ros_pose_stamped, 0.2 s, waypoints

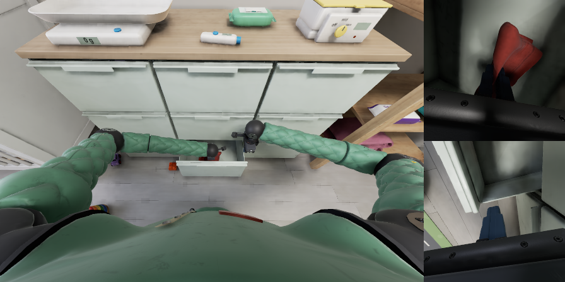R 546 -196 322, 4 0 -100, 100 -1 4, 0. L 637 3 122, 43 -1 -90, -90 1 -43, 8. Base. Head 0 56. Camera 141 5 1043, 54 -1 -84, 0 -100 0
right_pose: {position: {x: 0.5456, y: -0.1957, z: 0.3218}, orientation: {x: 0.711, y: 0.703, z: 0.014, w: 0.015}}
right_gripper: {position: 0.0000}
left_pose: {position: {x: 0.6369, y: 0.0029, z: 0.1219}, orientation: {x: -0.687, y: 0.693, z: -0.156, w: 0.152}}
left_gripper: {position: 0.0076}
base: {forward: 0.0000, left: 0.0000, turn_left: 0.000}
head: {pan: -0.003, tilt: 0.977}

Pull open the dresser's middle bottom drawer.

right_pose: {position: {x: 0.5456, y: -0.1956, z: 0.3218}, orientation: {x: 0.711, y: 0.703, z: 0.014, w: 0.014}}
left_pose: {position: {x: 0.6412, y: 0.0019, z: 0.1191}, orientation: {x: -0.686, y: 0.693, z: -0.156, w: 0.158}}
left_gripper: {position: 0.0068}
base: {forward: 0.0002, left: 0.0000, turn_left: 0.000}
